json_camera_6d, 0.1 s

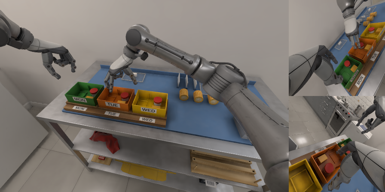R -102 -48 591, 9 72 68, -97 22 -11, 104, tips 9 -10 133, 26 110 136, 7 112 135, -11 43 71. L -325 -97 513, 0 74 67, -58 55 -60, 28, tips 14 -20 134, 16 -82 135, 7 -47 80, -11 -44 71. Base. Head 0 42. Camera 487, 0 -74 -67
{"right": {"position": [-0.102, -0.048, 0.591], "rotation": [0.229, 0.655, -0.721, -0.970, 0.219, -0.109], "gripper": 0.104, "thumb": [0.009, -0.010, 0.133], "index": [0.026, 0.110, 0.136], "middle": [0.007, 0.112, 0.135], "ring": [-0.011, 0.043, 0.071]}, "left": {"position": [-0.325, -0.097, 0.513], "rotation": [0.817, 0.387, -0.428, -0.577, 0.551, -0.603], "gripper": 0.028, "thumb": [0.014, -0.020, 0.134], "index": [0.016, -0.082, 0.135], "middle": [0.007, -0.047, 0.080], "ring": [-0.011, -0.044, 0.071]}, "base": [0.000, 0.000, 0.000], "head": [-0.002, 0.732]}

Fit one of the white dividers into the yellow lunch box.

{"right": {"position": [-0.096, -0.051, 0.592], "rotation": [0.220, 0.655, -0.723, -0.971, 0.214, -0.102], "gripper": 0.091, "thumb": [0.010, -0.001, 0.134], "index": [0.026, 0.108, 0.136], "middle": [0.007, 0.105, 0.135], "ring": [-0.011, 0.043, 0.070]}, "left": {"position": [-0.325, -0.097, 0.513], "rotation": [0.817, 0.387, -0.428, -0.577, 0.550, -0.604], "gripper": 0.028, "thumb": [0.014, -0.020, 0.134], "index": [0.016, -0.082, 0.135], "middle": [0.007, -0.047, 0.080], "ring": [-0.011, -0.044, 0.071]}, "base": [0.000, 0.000, 0.000], "head": [-0.001, 0.732]}
